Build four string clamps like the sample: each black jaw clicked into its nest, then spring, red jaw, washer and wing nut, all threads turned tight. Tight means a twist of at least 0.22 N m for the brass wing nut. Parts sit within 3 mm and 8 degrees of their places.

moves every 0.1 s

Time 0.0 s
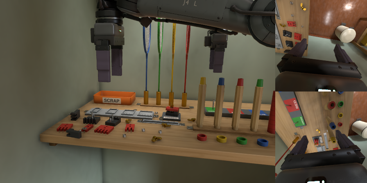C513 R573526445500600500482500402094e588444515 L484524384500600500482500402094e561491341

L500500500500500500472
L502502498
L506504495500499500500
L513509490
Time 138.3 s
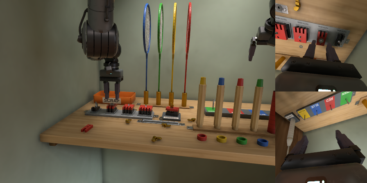C513 R626516458518582555406498534094e631498354 L472564480500600500402500518037e475499398

L500501498500501501500
L499502497e502502495
L497502496500501500500e505503491
L497502493500501500500e505503487
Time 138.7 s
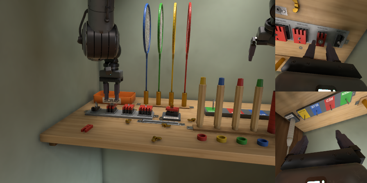C513 R626517458518582555406498534094e630498354 L472564479500600500402500519037e476500395

L496503491500502500500e505504483
L494503488500502501500e505504480
L492503485500502501500e506504477
L491502482e506504475
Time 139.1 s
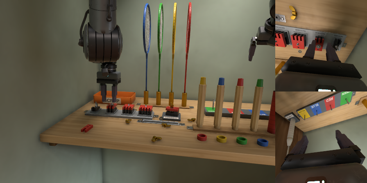C513 R626516458518582555406498534094e630498354 L469565474499600500403499522037e479501387

L490501479500502500500e507503474
L488500476e507502473
L487500473500502501500e506501472
L486499471e506500472
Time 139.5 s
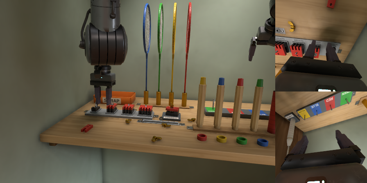C513 R626516458518582554406498534094e630498354 L464566463499600500403499525037e482502375

L487497469500501500500e507498473
L488497468500501500500e507497474
L490497468499501500500e506497476
L491496469499501500500e504497479
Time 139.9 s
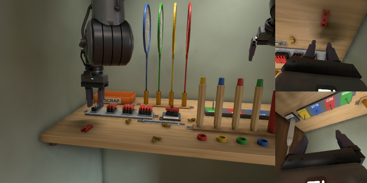C513 R626516458518582554406498534094e631498354 L459564449499600500403499526037e486501363

L492495472500501500500e504497481
L494495476500501500500e503497484
L495496480e502497487
L496497484e501498490
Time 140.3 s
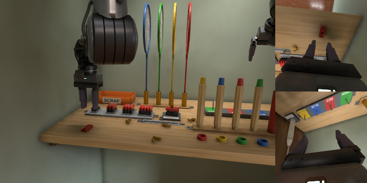C513 R626516458518582554406498534094e630498354 L456562438500600500404500527037e488500356

L498498489e500499494
L499499495
hold
hold
